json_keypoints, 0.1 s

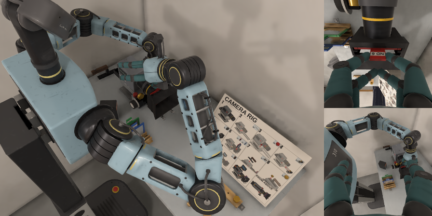R 281 -107 587, 4 84 -54, 96 -18 -21, 112, tips 19 -66 131, 19 66 131, -19 66 131, -19 -66 131. L 491 46 241, 1 -27 -96, 100 0 1, 26, tips 18 20 131, 19 -22 131, -19 -6 127, -19 6 126. Base. Camera -53 -579 1113, 41 47 -78, 75 -66 0
{"right": {"points": [276.7, -208.6, 650.9, 217.8, -95.6, 600.8, 344.3, -119.0, 572.5], "thumb": [18.6, -65.9, 131.1], "index": [18.6, 65.7, 131.2], "middle": [-18.6, 65.7, 131.2], "ring": [-18.6, -65.7, 131.2]}, "left": {"points": [489.8, 78.2, 356.2, 513.7, 46.4, 240.7, 467.5, 46.2, 240.5], "thumb": [18.3, 20.5, 130.7], "index": [18.6, -21.9, 131.1], "middle": [-18.6, -6.4, 126.7], "ring": [-18.6, 6.2, 126.4]}, "base": [0.0, 0.0, 0.000]}

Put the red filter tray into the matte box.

{"right": {"points": [277.2, -208.4, 650.8, 218.3, -95.5, 600.7, 344.8, -118.9, 572.5]}, "left": {"points": [490.1, 78.4, 355.1, 506.1, 46.5, 239.5, 475.3, 46.3, 239.4], "thumb": [19.3, 8.4, 126.8], "index": [16.6, -0.4, 123.1], "middle": [-18.6, -2.3, 124.7], "ring": [-18.6, 1.8, 124.2]}, "base": [-0.2, -0.2, 0.000]}
